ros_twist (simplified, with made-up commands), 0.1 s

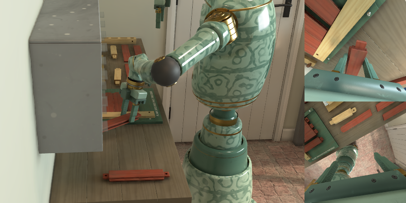R 333 -241 286, 0 0 -100, 0 -100 0, 110. L 379 286 57, 17 15 -97, -72 69 -2, 45. Base. Camera 102 1762 867, 11 -89 -44, -99 -14 4

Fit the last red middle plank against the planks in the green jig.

right_twist: {linear: {x: 0.000, y: 0.000, z: 0.000}, angular: {x: 0.00, y: 0.00, z: 0.00}}
right_gripper: {position: 0.110}
left_twist: {linear: {x: -0.023, y: -0.287, z: -0.001}, angular: {x: 0.00, y: -0.02, z: 1.01}}
left_gripper: {position: 0.034}
cmd_vel: {linear: {x: 0.000, y: 0.000}, angular: {z: 0.00}}
